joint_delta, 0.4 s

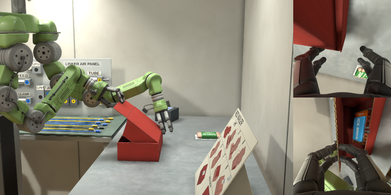R joints -58 -26 62 94 97 112 5, 459 61 213, 84 -3 -54, -54 2 -84, 0, tips 18 -16 145, 18 -2 142, -18 -3 142, -18 -16 145. L joints -1 23 31 58 152 115 55, 678 147 70, 31 -18 -94, 2 98 -18, 89, tips 19 53 147, 18 -52 147, -18 -53 147, -18 53 147. Torso joints 680. Base. Camera 701 -1569 531, -7 98 -17, 100 7 -1

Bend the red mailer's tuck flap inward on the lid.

R467483341531434259760500t500511496i500488493m500489494r500518493 L500508496491499499498502t500500501i500498499m500501500r500500500 B500500500
